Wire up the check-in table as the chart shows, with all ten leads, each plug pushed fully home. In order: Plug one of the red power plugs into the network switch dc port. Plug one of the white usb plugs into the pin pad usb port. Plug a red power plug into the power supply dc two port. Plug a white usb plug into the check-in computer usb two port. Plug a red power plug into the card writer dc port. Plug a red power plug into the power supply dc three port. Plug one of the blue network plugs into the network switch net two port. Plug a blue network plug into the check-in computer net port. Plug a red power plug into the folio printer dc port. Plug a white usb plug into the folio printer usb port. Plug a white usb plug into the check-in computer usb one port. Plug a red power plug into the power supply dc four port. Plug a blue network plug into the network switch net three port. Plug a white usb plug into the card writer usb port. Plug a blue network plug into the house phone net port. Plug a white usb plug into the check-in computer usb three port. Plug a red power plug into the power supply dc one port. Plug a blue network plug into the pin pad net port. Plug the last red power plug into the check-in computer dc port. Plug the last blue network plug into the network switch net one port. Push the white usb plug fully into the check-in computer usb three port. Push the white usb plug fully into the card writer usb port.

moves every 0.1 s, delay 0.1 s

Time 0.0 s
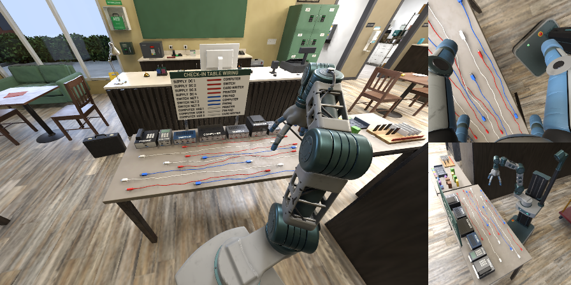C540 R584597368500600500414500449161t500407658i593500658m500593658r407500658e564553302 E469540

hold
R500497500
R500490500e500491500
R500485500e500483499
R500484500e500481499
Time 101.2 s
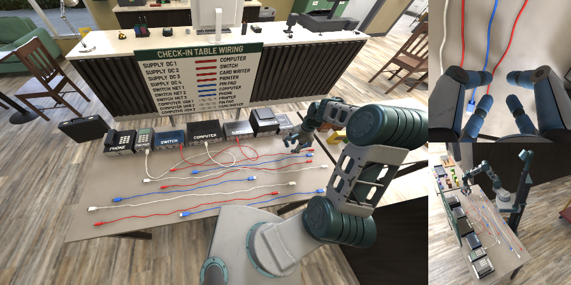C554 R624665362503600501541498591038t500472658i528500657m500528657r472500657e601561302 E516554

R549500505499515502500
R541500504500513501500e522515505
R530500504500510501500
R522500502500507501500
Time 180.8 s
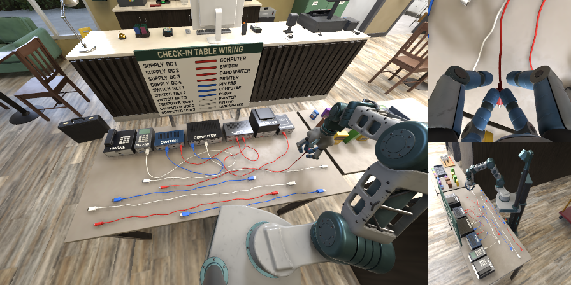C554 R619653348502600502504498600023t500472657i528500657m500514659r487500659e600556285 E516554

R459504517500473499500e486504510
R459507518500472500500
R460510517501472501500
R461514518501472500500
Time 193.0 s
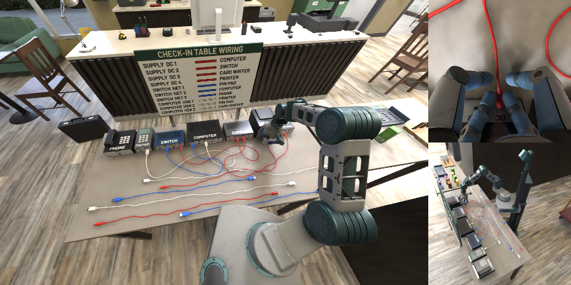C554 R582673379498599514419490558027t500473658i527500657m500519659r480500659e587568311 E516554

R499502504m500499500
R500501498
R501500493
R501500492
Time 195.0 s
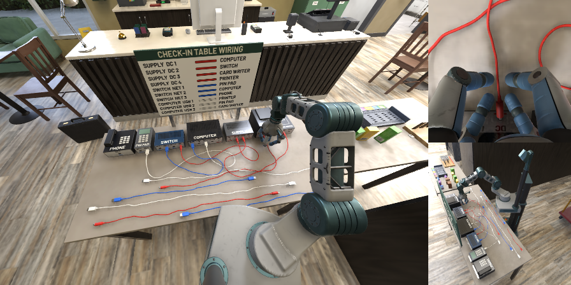C554 R583672374501599490419507558032t500475657i525500657m500525658r475500658e584571318 E516554

hold
hold
hold
R500503501
R501505501
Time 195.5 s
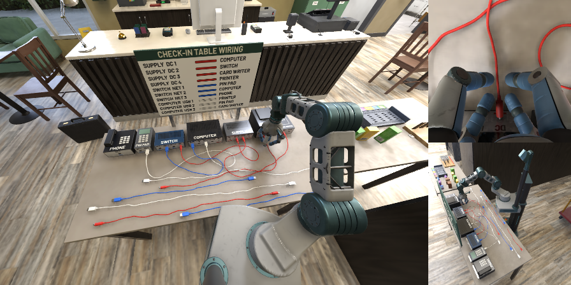C554 R583672375501599490419507559032t500475657i525500657m500525658r475500658e584571319 E516554

R501504501
R500501500500500499500
hold
hold
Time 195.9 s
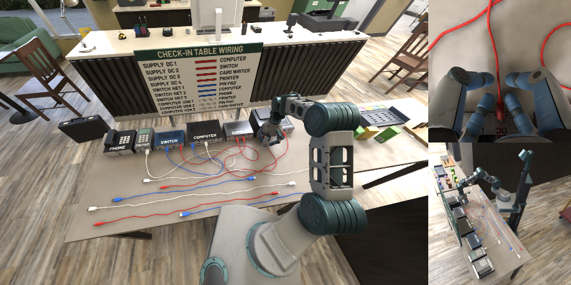C554 R583673375502599490419508558032t500475657i525500657m500525658r475500658e584572319 E516554

Rm500494501r506500501
hold
Rm500494500r506500500
Rm500494500r506500500
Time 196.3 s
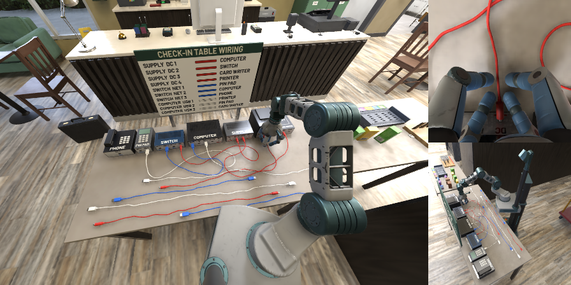C554 R583673375502599490419508558027t500475657i525500657m500520658r480500659e584572319 E516554

Rm500494500r506500500
Rm500494500r506500500
Rm500494499r507500499
Rm500493499
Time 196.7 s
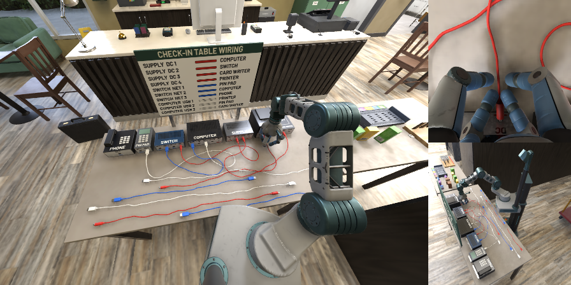C554 R583673375502599490419508558021t500475657i525500657m500515659r486500659e584572319 E516554

Rm500494499r507500498
Rm500494499r510500496
Rm500492497r511500495
Rm500489496r513500494
Rm500487494r513500493
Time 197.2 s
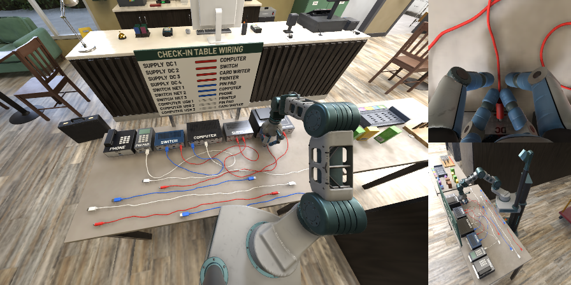C554 R583673375502599490419508558019t500475657i525500657m500513659r487500659e584572319 E516554

Rm500487493r513500493
R501501500m500488494r513500493
hold
hold
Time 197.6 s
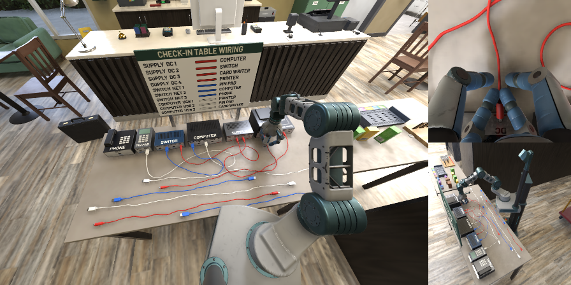C554 R583673375502599490419508558018t500475657i525500657m500511659r488500659e584572319 E516554

hold
R499498501
R499497502
R499496503503500501500
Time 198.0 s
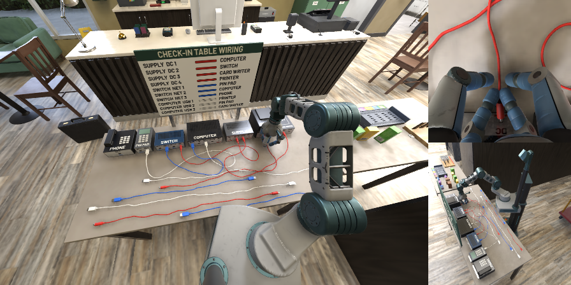C554 R583673375502599490419508558018t500475657i525500657m500511659r488500659e584572320 E516554

R499497504507500501500
R499498504510500502500m500497498r503500498
R498499505512500502500m500498498r505500497
R498500506512500502500r508500496
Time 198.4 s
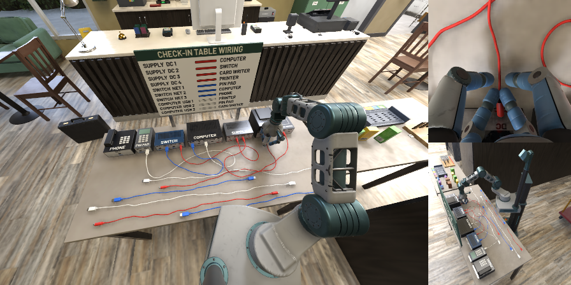C554 R583672376500600499419501559018t500475657i525500657m500512659r488500659e586569315 E516554

R498500508512500502500m500497497r511500494e505497483
R497500510509499502500m500495497r512500494
R497499512506499501500m500493496
R497499514
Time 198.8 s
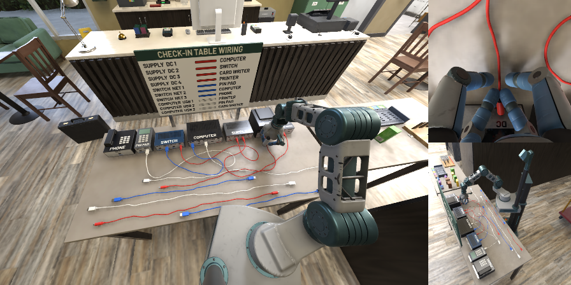C554 R582673377498599511419492559019t500475657i525500657m500512658r488500658e587568311 E516554

R496499515
R496499516m500496499r504500499
R496499515m500493498r506500498
R497497508r508500498
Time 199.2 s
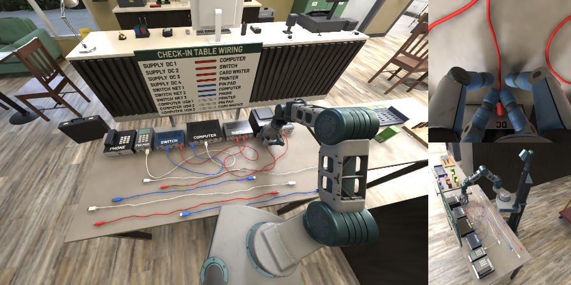C554 R582674378498599511419492559020t500475657i525500657m500513659r487500659e587569312 E516554

R499497498m500491497r510500496
R500498498m500488495r512500495
Rm500487493r514500493
hold
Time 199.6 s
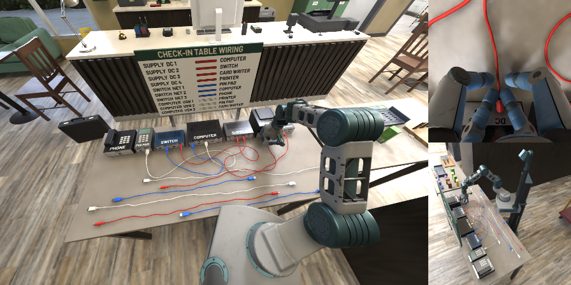C554 R583673377498599513419491558020t500475657i525500657m500513660r486500660e587567309 E516554

R499500500
R500500500m500511497r490500497
R500501499t500499500i502500500m500517497r484500496
R501501498m500519496r482500496
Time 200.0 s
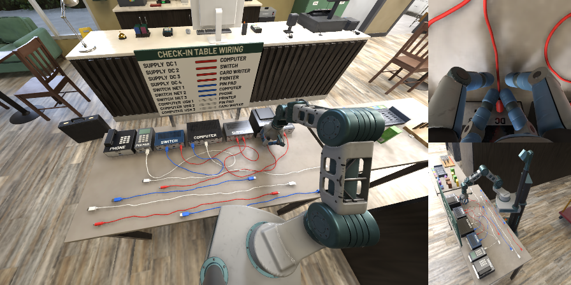C554 R582673376498599513419491558026t500475657i525500657m500520657r480500658e587567309 E516554

R500500496m500512499r489500499
R500499495498500500500t500499500m500502501r498500501
R501497497487500498500m500497501r503500501
R501496501477500496500m500496501
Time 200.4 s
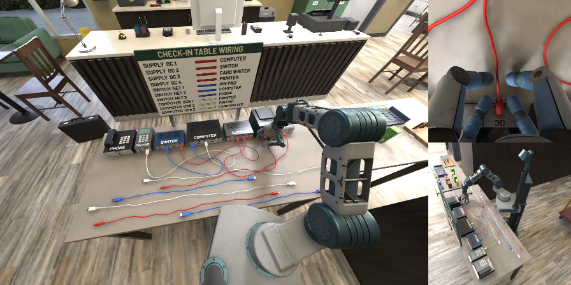C554 R583673375498599510419493558038t500474658i527500657m500530657r470500657e587568311 E516554

R499498503481500497500
hold
Rr500500501
hold
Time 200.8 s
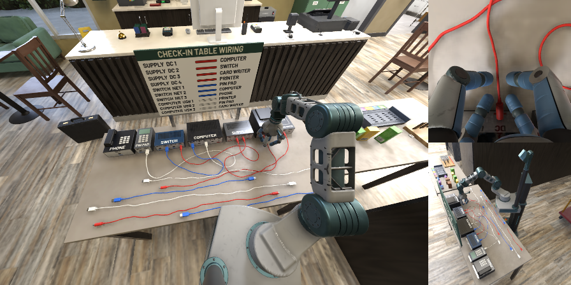C554 R583672375501599490419507558035t500473658i527500657m500527657r473500657e584571319 E516554

hold
hold
R500498500
R500497500
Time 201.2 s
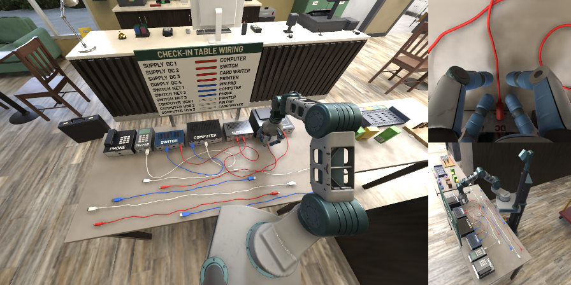C554 R583671375502599490419507558035t500473658i527500657m500527657r473500658e584571318 E516554

hold
hold
hold
Rm500494501r506500501
hold
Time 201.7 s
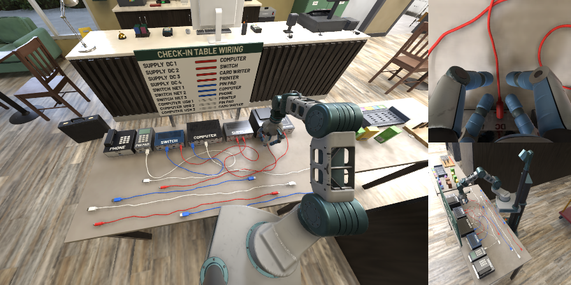C554 R583671375502599490419507558035t500473658i527500657m500527657r473500658e584571318 E516554

Rm500494501r506500501
Rm500494500r506500500
Rm500494500r506500500
Rm500494500r506500500
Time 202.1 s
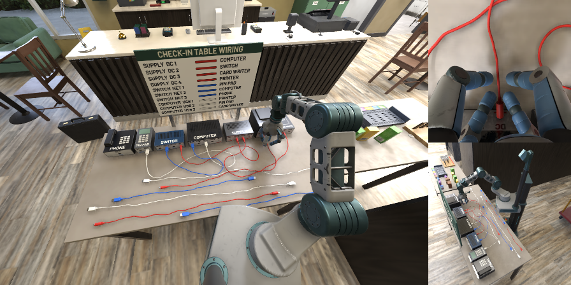C554 R583671375502599490419507558027t500473658i527500657m500519658r481500659e584571318 E516554

Rm500494500r507500499
Rm500494499r507500498
Rm500494499r505500499
Rm500496499
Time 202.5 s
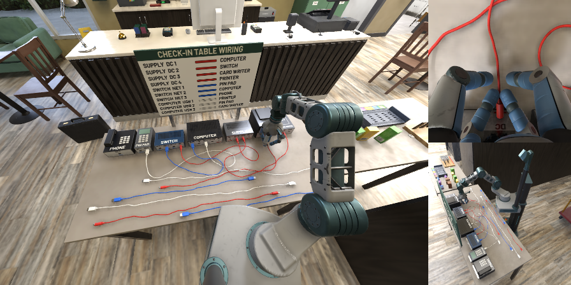C554 R583671375502599490419507558020t500473658i527500657m500512658r488500658e584571318 E516554

hold
hold
R500501502
R500501503
R499502503503500500500
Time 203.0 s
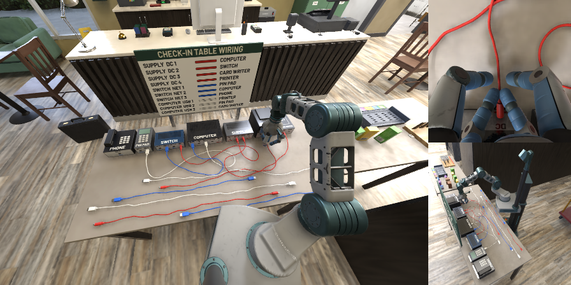C554 R583671375502599490419507558020t500473658i527500657m500512658r489500658e584571319 E516554

R499502503507500501500
R499501503510500502500
R499501505511500502500m500497499
R498501507512500502500m500496499r502500499
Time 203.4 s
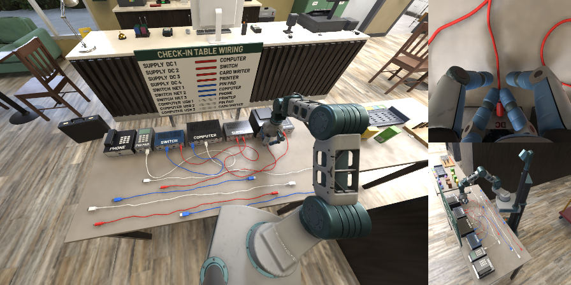C554 R582672376500600501419499559019t500473658i527500657m500511658r489500658e586569314 E516554

R498501508512500502500m500496498r503500498
R498500510509500502500m500495498r504500497
R498500513506500501500r505500497
R497500515m500494498r505500497
